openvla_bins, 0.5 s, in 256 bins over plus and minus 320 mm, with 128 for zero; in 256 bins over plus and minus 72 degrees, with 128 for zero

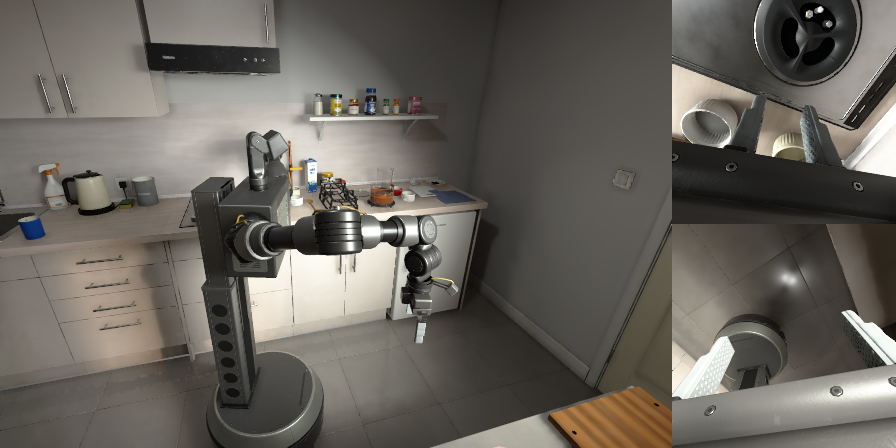R 222 283 916, -1 92 40, -2 40 -92, 110. L -414 -285 2054, -2 92 40, -44 -37 82, 36. Base. Camera 1618, 1 -92 -40

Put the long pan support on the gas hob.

128 128 128 128 128 128 255 182 119 118 127 180 150 84 128 128 128
